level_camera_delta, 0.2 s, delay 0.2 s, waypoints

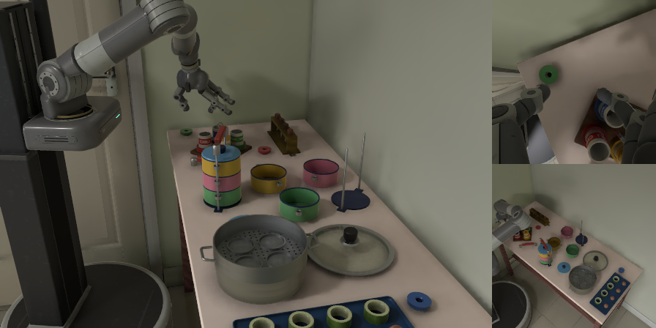R -182 581 1738, 8 93 37, 98 0 -21, 72, tips 0 -49 176, 30 123 159, 0 46 178, -30 125 157. Base. Camera 707, 0 43 91, 100 1 0

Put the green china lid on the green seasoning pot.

R452560536501489500501t500500500i500503497m500500500r500501500
